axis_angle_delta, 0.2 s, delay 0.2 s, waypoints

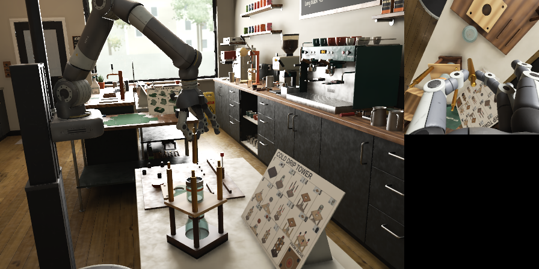R 472 -353 1117, 5 3 -100, 90 44 5, 10, tips 0 -17 175, 30 95 176, 0 17 178, -30 94 176. Base. Camera 119 -1527 1427, 30 92 -25, 95 -32 -4

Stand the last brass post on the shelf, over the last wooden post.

position: -2.5 -7.7 -0.6; rotation: -0.78 -0.62 0.00 0.4; gripper: 0.0; thumb: 0.0 2.8 -1.5; middle: 0.0 -4.2 -2.5; ring: 0.0 0.0 0.0
base: 0.0 0.0 0.0
